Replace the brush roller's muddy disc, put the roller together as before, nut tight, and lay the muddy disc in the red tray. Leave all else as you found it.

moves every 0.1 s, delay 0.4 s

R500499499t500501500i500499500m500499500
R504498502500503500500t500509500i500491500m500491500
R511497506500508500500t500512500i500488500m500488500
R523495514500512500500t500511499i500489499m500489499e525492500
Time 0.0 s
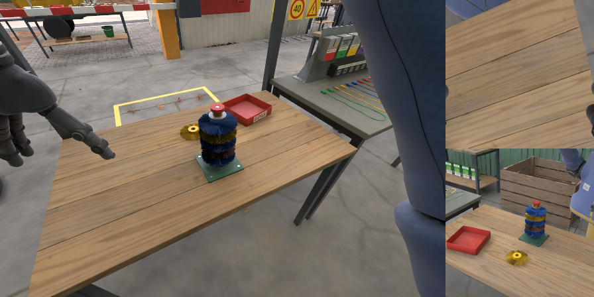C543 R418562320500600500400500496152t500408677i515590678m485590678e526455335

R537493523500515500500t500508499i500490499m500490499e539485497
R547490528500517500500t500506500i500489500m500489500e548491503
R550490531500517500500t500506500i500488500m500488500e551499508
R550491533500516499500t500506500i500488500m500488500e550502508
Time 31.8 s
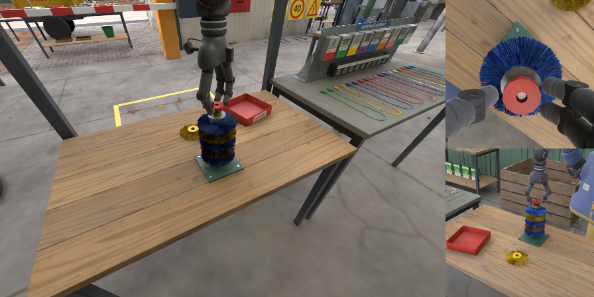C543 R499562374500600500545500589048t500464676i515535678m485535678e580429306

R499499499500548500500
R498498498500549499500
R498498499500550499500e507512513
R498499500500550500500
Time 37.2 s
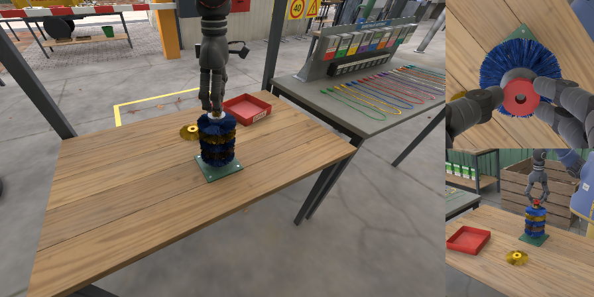C543 R499562374500600500474500403031t500472676i515524677m485527678e596447327

R497498497500450500500e494490490
R497498497499450500500
R497498496499450500500e493490489
R497498496500450501500t500522492i500486496e492489487
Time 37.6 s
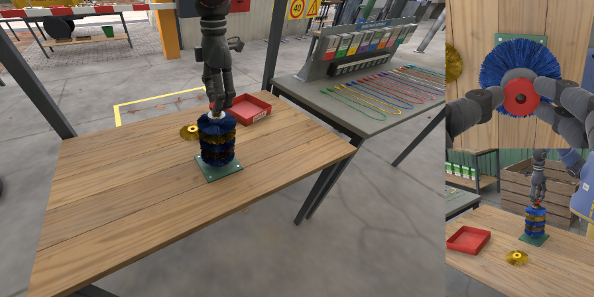C543 R499562374501600500553500415031t500472676i515524677m485527678e592443322

R498498496500450501500e492489488
R499498496500449500500e491490489
R499498496500450500500e491491489
R499498496500450500500e490491488
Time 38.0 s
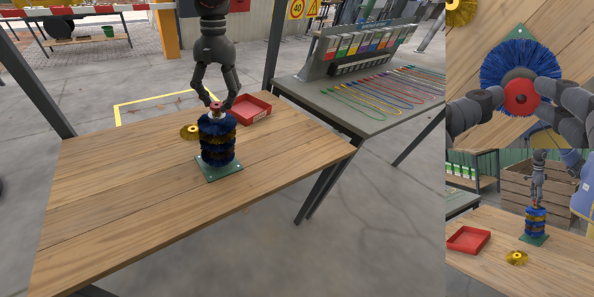C543 R498561374500600500597500474031t500473676i515524677m485528678e589438317

R500498497499450500500e489491488
R500499497499451500500t500520492i500487495m500481493
R500498498500466500500
R500497498500485500500e502502502
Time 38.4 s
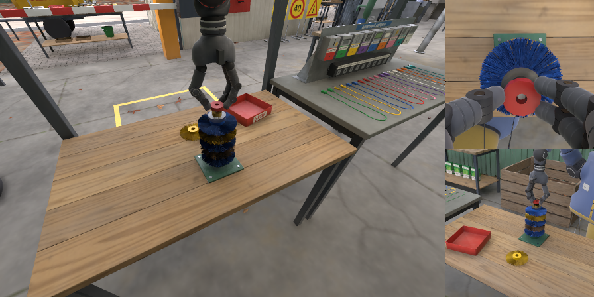C543 R498562374500600501588500548031t500473676i515525678m485528678e585433311

R500497498t500521492i500486496e508506509
R500498499t500522491i500485495m500479493e508507510
Re505505507
R499498498
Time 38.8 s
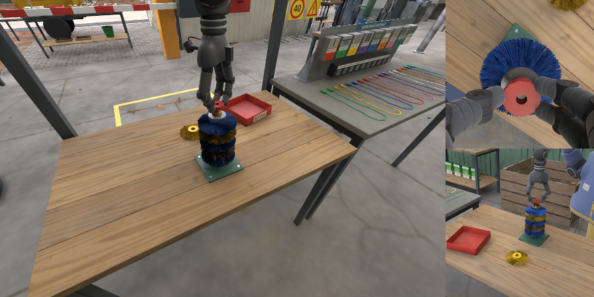C543 R499561374500600500546500589031t500473676i515525677m485528678e581429306

hold
hold
R500489499500502500500e506504504
R500480500500505500500t500518493i500488496m500483494e513508508
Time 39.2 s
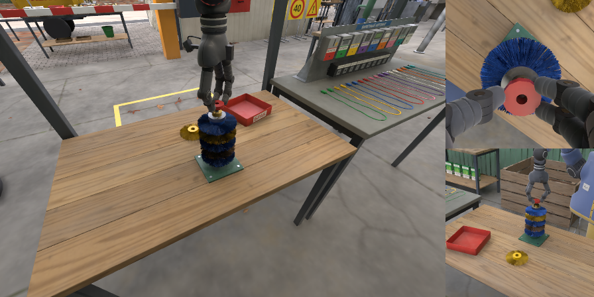C543 R499561374500600500544500590031t500473676i515525677m485528678e583431308

R501476504500515500500t500514495i500491497m500486495e518514516
R502478510500527499500t500509497i500495499m500490497e512514517
R504488519500537499500e504513518
R505501525500542499500t500510497m500488497e500515521
